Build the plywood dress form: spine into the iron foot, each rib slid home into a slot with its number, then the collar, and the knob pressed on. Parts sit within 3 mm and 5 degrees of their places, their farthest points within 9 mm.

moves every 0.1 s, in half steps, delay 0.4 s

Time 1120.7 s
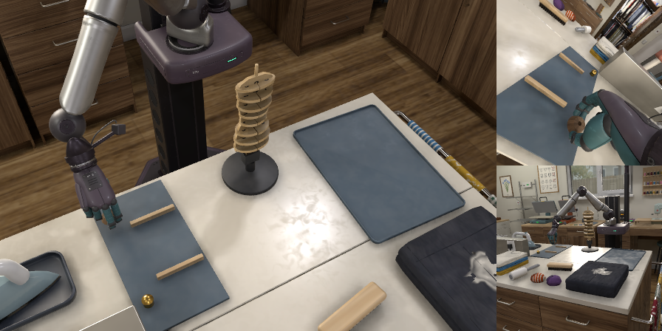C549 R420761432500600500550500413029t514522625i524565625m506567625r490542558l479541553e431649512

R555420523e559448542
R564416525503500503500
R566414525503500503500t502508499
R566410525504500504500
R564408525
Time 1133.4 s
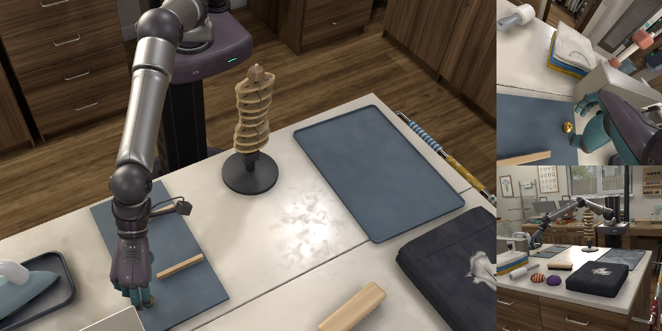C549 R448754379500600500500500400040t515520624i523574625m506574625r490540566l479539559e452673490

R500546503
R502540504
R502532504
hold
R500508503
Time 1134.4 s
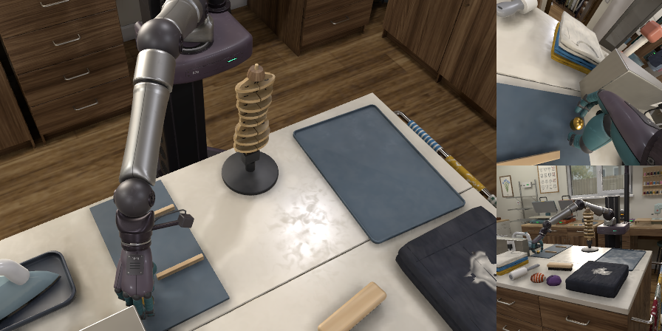C549 R448765379500600500500500400040t515520624i523574625m506574625r490540566l479539559e452678488

Ri500496500m500496500
Rt500503500i500496500m500496500
Rt500503500i500496500m500496500
Rt499504500i500496500m500496500
Ri500496500m500496500
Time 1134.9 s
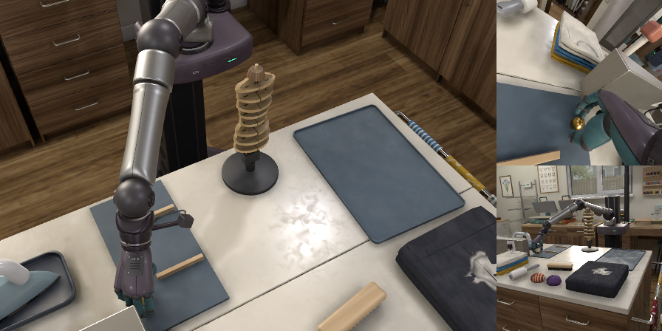C549 R448765379500600500500500400028t515525624i523568625m506568625r490540566l479539559e452678488

Rt500499500i500496500m500501500
Ri500496500m500501500
Ri500496500
Rt500503500i500500499m500499500
Rt500508499i500499499m500497499r500500498l500500499
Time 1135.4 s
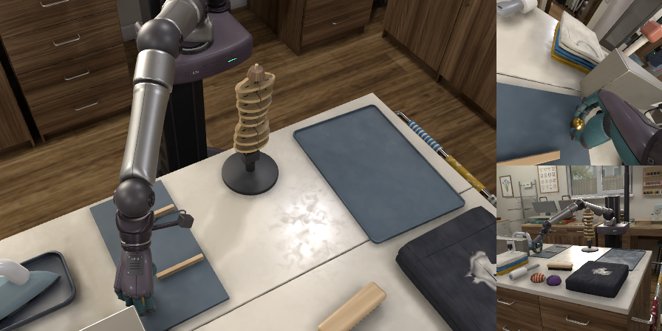C549 R448765379500600500500500400020t515528624i523562625m506563625r490540566l479539559e452678488

Rr500500497l500500497
Ri499497500m500496499r500500497
Rt500507498i499496499r500500497l500500498
Rt501508498i499495499m500495498r500500497l501501498
Rt501509498m500495498r500500497l501501498
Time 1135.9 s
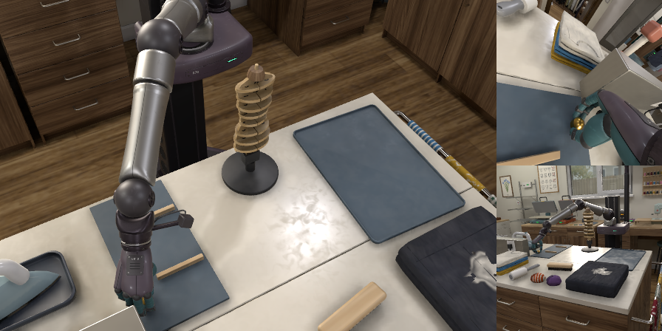C549 R448765379500600500500500400018t515529624i524560625m506564625r490540565l479540559e452678488

Rt501510498i499495499m500494498r500500497l500501498
Rt500511497r500500497l500500498
R500496503l500500498
R500488503m500494498r500501498l500501498
R500474503t501511497i499495498
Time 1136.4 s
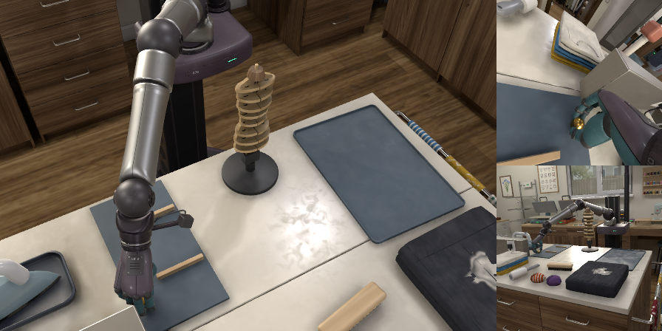C549 R448765379500600500500500400017t515529624i523559625m506563625r490540561l479541555e452678488

R503456505r500501499l500501499
R506440511499498501500t501512497m499493497r499501499
R517426529
R531416549501496501500t501513496i499494498m500492497r500501499
R548402572t501514496r500501499
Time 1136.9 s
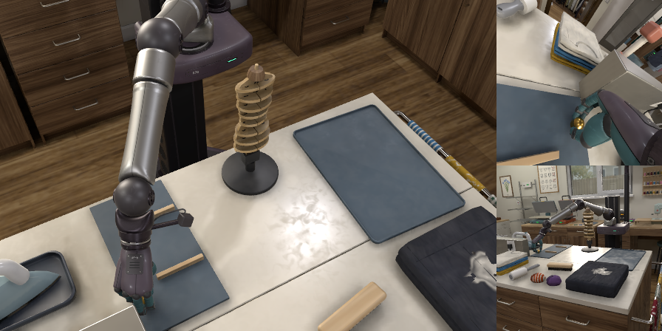C549 R448763379500600500500500400016t515530624i523559625m506563625r490541557l478542552e452678488

R560390592503494500500
R566380603504494501500r500501499
R567376608504494501500
R568374610504494501500
R567372611504496501500
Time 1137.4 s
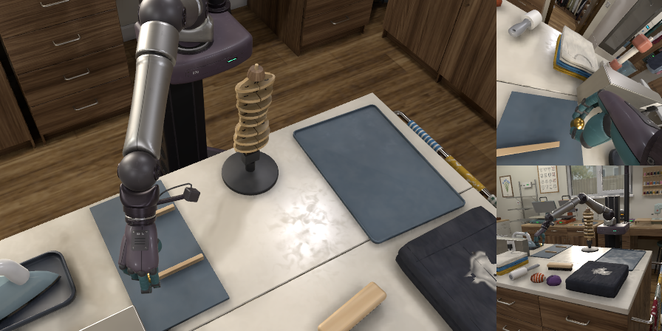C549 R451751385500600500501500400016t515530624i523559625m506563625r490542556l478542551e454665494

R565370610504496501500
R565368610504496501500
R562366607503494503500
R562366607503494503500
R560366607503492503500
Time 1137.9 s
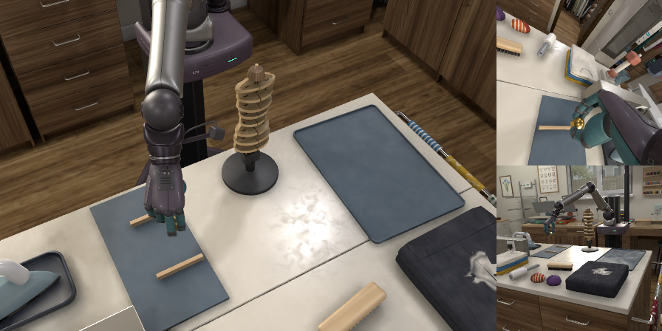C549 R466726406499600502505502400016t515530624i523559625m507563625r490543556l478542551e461642513

R558366609503490503500
R561370611501486501500
R563374616500480500500
R568384622499474499500
R572398629499466499500
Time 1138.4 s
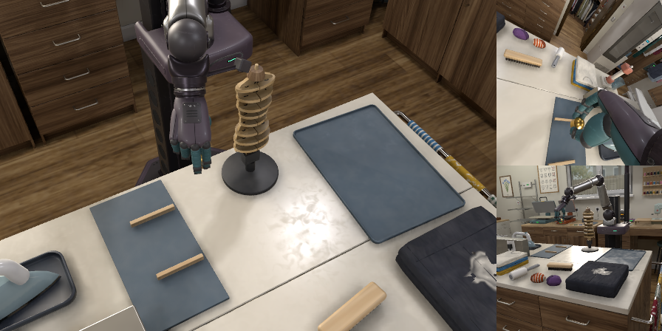C549 R478701426497600503509504400016t515530624i523559625m507563625r490543556l478542551e465629535

R578416635497460497500
R583436639498456496500
R576460628497458495500
R567482611498462496500
R548500581498472496500
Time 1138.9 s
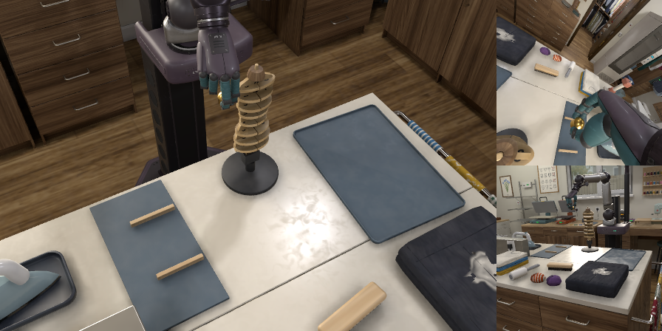C549 R491678448497600502524503403016t515530624i523559625m507563625r490543556l478542551e463622557

R533512553500480497500
hold
R506508514
R500502506501498499500
hold
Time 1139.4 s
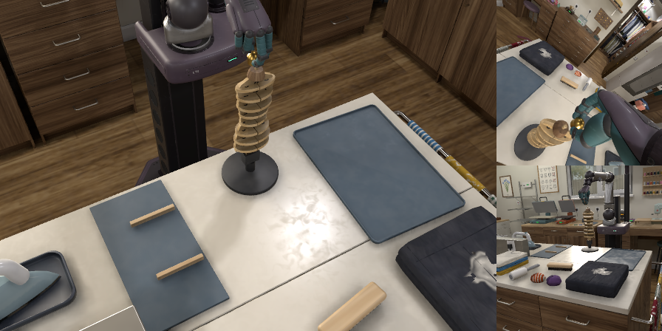C549 R504673470499600499547500412016t515530624i523559625m507563625r490543556l478542551e457622574

hold
hold
hold
hold
R499500499
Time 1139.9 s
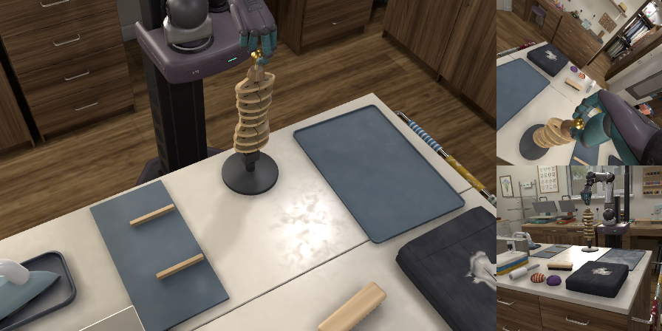C549 R506674472500600500550500413016t515530624i523559625m507563625r490543556l478542551e456622577

R497500497
hold
R496500499
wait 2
Ri500495498m499491496
hold
R499500501
R499506501503500500500
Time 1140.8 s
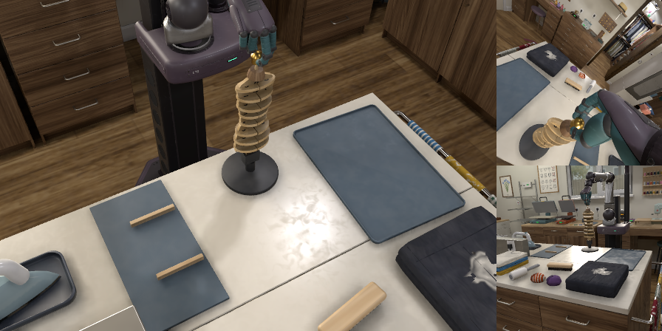C549 R505674472500600500550500413016t515530624i523559625m507563625r490543556l478542551e456622576

R500510500
R500514500
R497514500
R497514500501500499500
R496514502
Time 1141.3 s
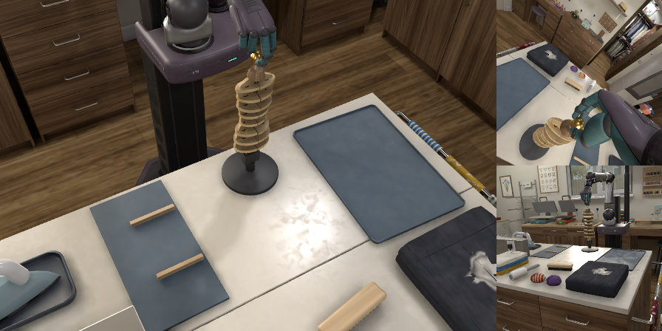C549 R505675472500600500550500413015t515530624i524558625m506563625r490543556l478542551e456622576

R497516500
hold
R499508501
hold
hold
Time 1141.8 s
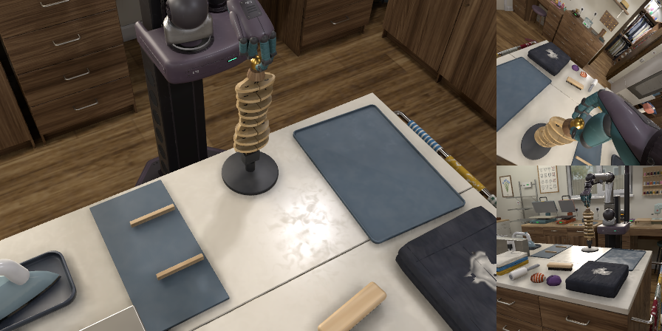C549 R506678472500600502550501413015t515530624i524558625m506563625r490543556l478542551e457622575

R495504503
R493506505499500499500
R489510506
R486514506498500496500
R486518506498500496500
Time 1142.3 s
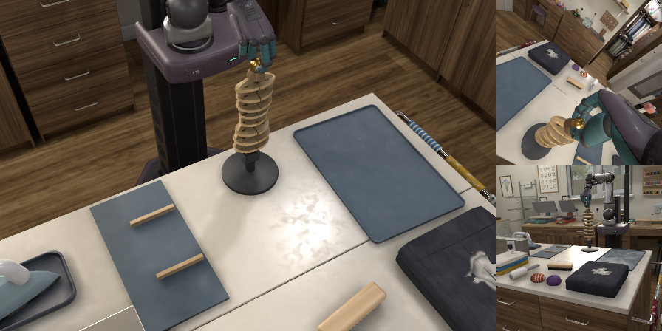C549 R506679472500600502550501413015t515530624i524558625m506563625r490543556l478542551e457622575

R488518505i499497499m500492497
R492516503500500497500
hold
R496512502
hold
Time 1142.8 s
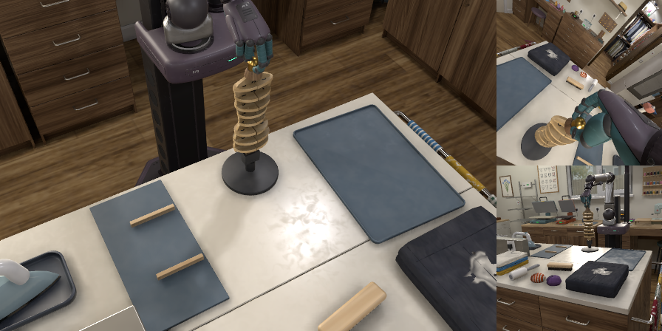C549 R504680473502600500550499413014t515530624i524557624m506563624r490543556l478542551e456622577

hold
R497508500
R497504500
R497500500
R497498500
hold
R499498501
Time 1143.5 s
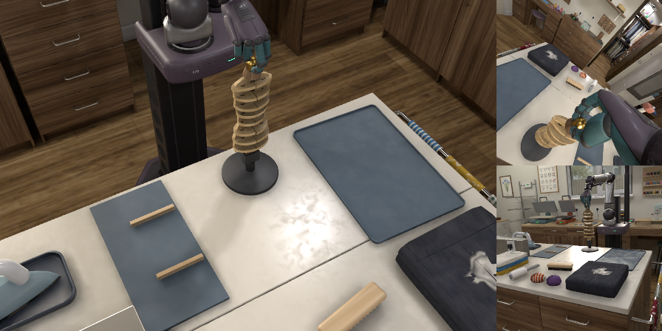C549 R503680473503600499550498414014t515531624i524557624m506562624r490543556l478542551e456622578

hold
hold
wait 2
Rt500513496i500499500
R497498500
hold
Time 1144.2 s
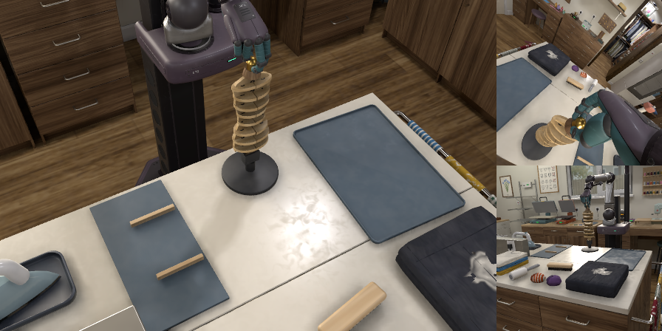C549 R503680473503600500550499414014t515531624i524557624m506563625r490543556l478542551e456622578

hold
R497496500
hold
hold
hold
R499496501
hold
R499494501
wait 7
R497498500
R497500500t500510497m500493497
Rt500503499i500499500m500498499
Rt500499500i500501500m500501500
Rt500497500i500503500m500503500
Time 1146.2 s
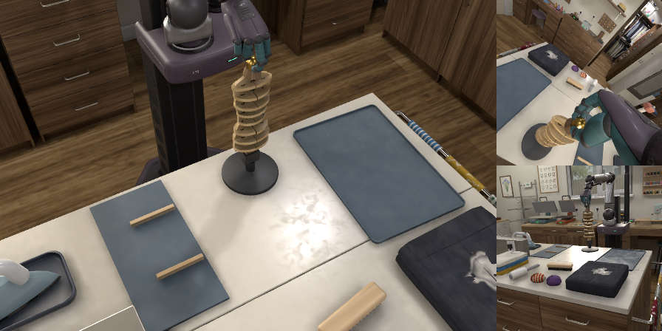C549 R503680473503600500550499414014t515531624i524558625m506563625r490543556l478542551e456622578

Rt500495500i500506500m500505500
Rt500486500i500517500m500513500r500498504l501498502
Rt500490500m500510500l500499502
Rr500498507l500498505
Rm500501500l500499504
Rr500500504
R499498501r500500502l500500502
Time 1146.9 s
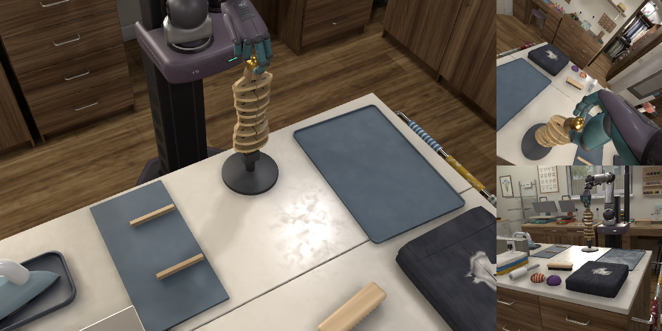C549 R503680473503600500550499413036t515521624i524570625m506574625r490541558l479541552e456622578

R499488501r500500502
R499476501r500500502l500500502
R497454500
R495438506t500494500i499507500m500506500l501500501
R485424519t500492500i499508500m500508500
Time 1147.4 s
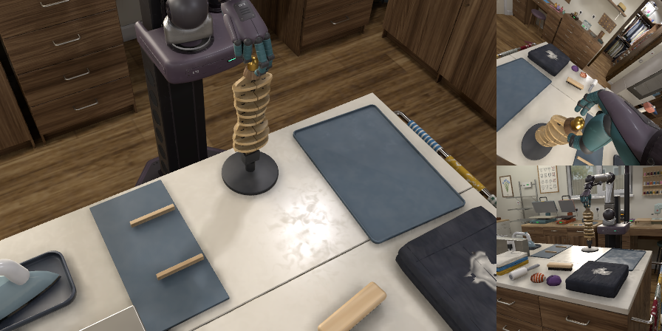C549 R503680473503600500550499413044t515518624i524576625m506577625r490540564l478539557e456622578

R477422538m500506500
R465428557
R458440567
R462456560
R471470547
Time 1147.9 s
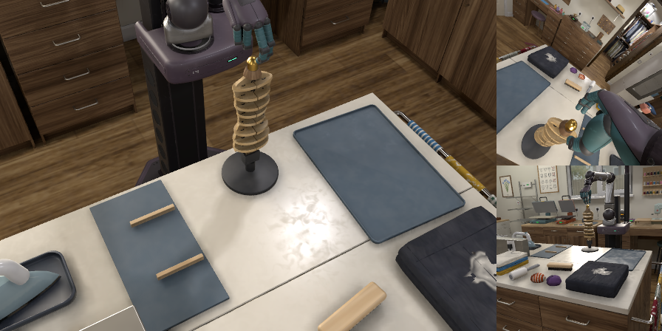C549 R503670474503600500550499413056t515512624i523583625m506583625r490540566l479539559e455622579

R483484528
hold
hold
hold
hold
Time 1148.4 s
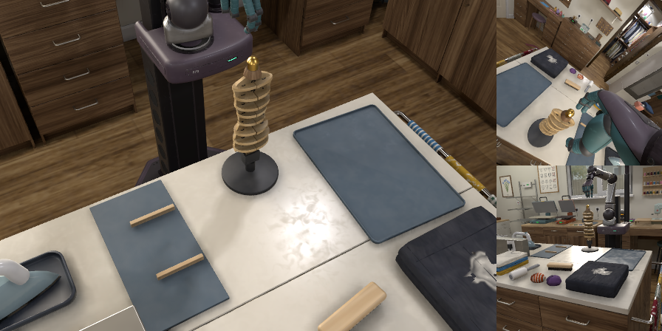C549 R496660485503600500550498413059t515510624i523584625m506584625r490540566l479539559e452624589

R501500493t500495500i500505500m500505500
R505500480499498499500t500483500i500517500m500517500
R513502458496496499500t500479499i500518500m500521500
R522504436496492499500
R536506412494490497500i500505500
R549508391493486499500i500503500
R563512379490484499500
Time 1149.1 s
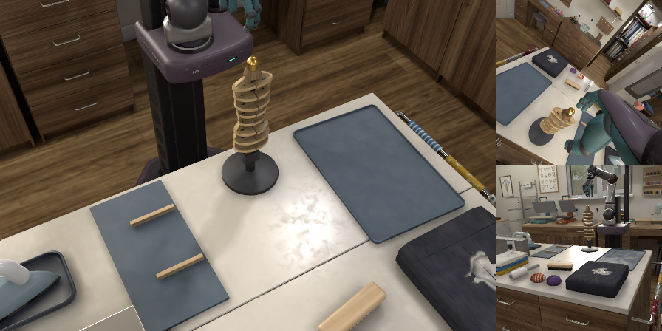C549 R496660486503600500550499413066t515507624i523587625m506587625r490540566l479539559e452624590

R573514380489484501500i500501500
R581516401487486502500
R584516430486490504500
R579514474488494505500
R576512514488498508500
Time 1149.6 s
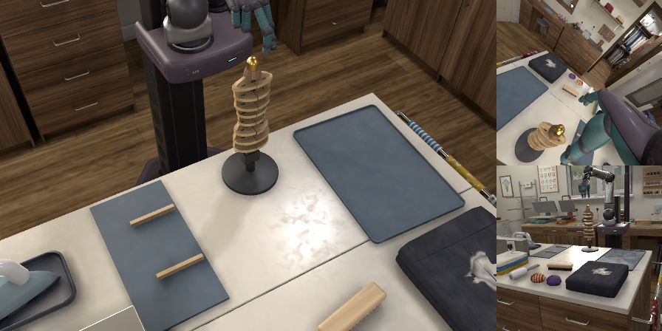C549 R503661469504600497556495417096t515488623i523604625m506606625r490540566l479539559e457622575

R564510549491500510500
R552508568493504510500
R535506563495504509500
R523504550497504506500
R509502529
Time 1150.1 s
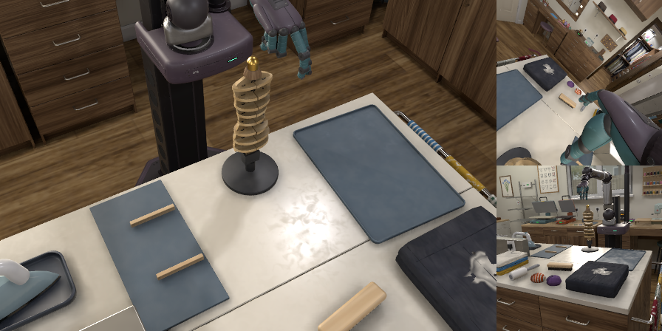C549 R519664456501599490562491422096t515488623i524606624m506606625r490540566l479539559e463622562

hold
hold
hold
hold
hold
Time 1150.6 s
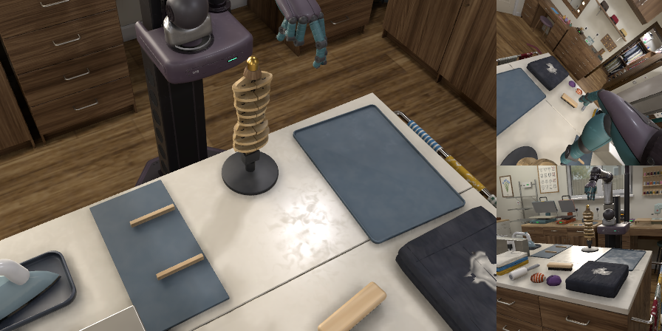C549 R526665466496599486561492421096t515488623i524606624m506606625r490540566l479539559e461622567

B499500500
B490500500
B475500500
B459500500
B451500500
B451500500
B461500500
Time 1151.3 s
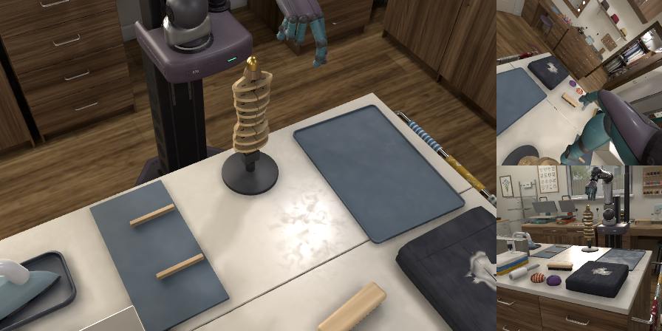C549 R526666468495599487561492421096t515488623i524606624m506606625r490540566l479539559e460622568

R504504493 B477500500
hold
hold
hold
hold
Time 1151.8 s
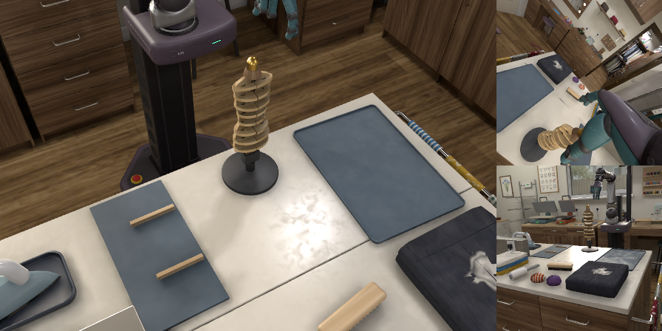C549 R513665489496599486561492421096t515488623i524606624m506606625r490540566l479539559e448622588

hold
hold
hold
hold
R503508505499498501500
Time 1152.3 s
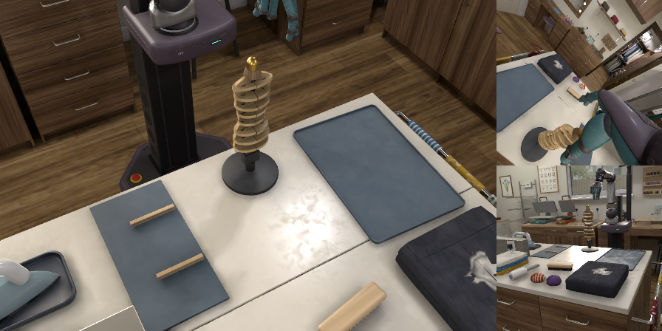C549 R514665488495599487561492421096t515488623i524606624m506606625r490540566l479539559e448622589

R508518512495494503500
R520540526490486508500
R529560537484478512500
R537588549474466517500
R540610557466456520500
R531618558459448525500
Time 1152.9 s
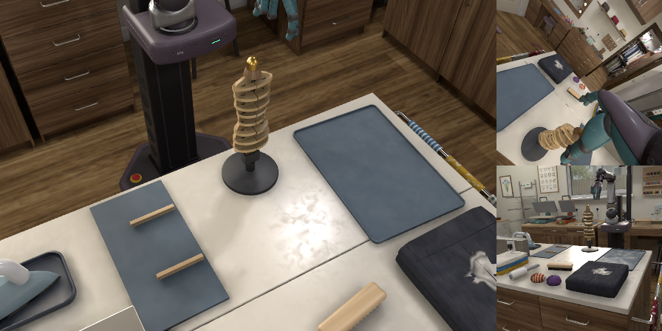C549 R514666489495599486561492421096t515488623i524606624m506606625r490540566l479539559e447622589

R520620553455442527500
R505612542452442527500
R492602530452444524500
R484580521459452519500
R481558512467462513500
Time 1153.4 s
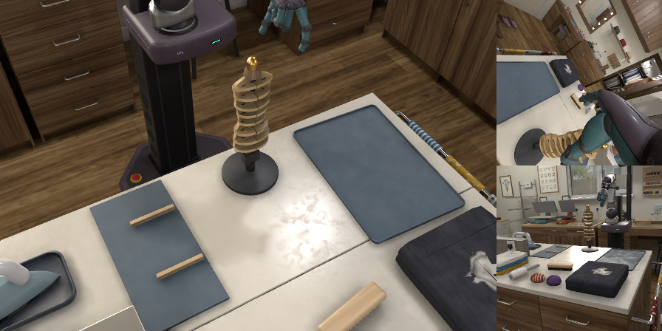C549 R520682496489594468578488438096t515488623i524606624m506606625r490540566l479539559e445622593

R483542507474472509500
R483534504478478507500
R483532504481480507500
R475538501474474509500
R461550495464466510500
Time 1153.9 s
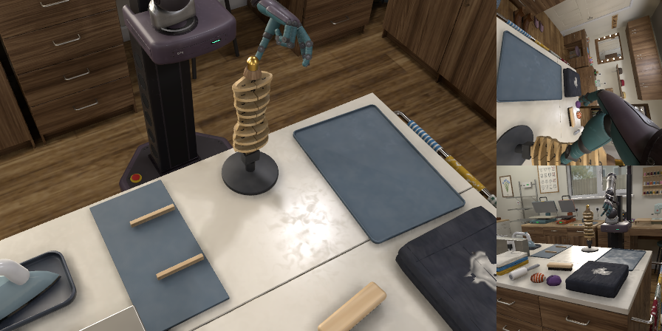C549 R520700501492578438595488472096t515488623i524606624m506606625r490540566l479539559e443622596

R443558486451458513500
R429562477445452513500
R416560471441450512500e511502407
R409556464438450509500e499508375
R401552457437450505500
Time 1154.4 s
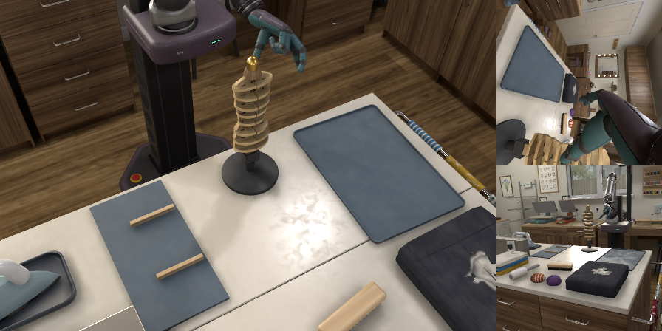C549 R517706501498569427599490488096t515488623i524606624m506606625r490540566l479539559e444622596

R392546449435452501500
R395538443439456499500
R403530443446462497500
R421522450457470497500
R443514459469480496500
